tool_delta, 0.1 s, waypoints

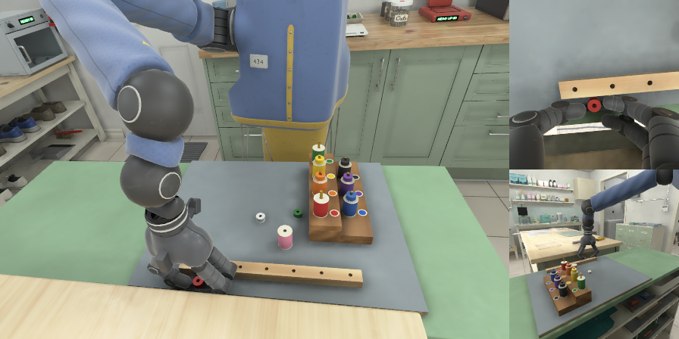R -152 495 297, 2 100 -1, 96 -2 -28, 24, tips 0 -24 158, 15 22 160, -15 22 160. Camera 509, -5 61 79, 100 9 0

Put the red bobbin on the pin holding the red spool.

R500500501500500500491t500504500i500495500m500495500
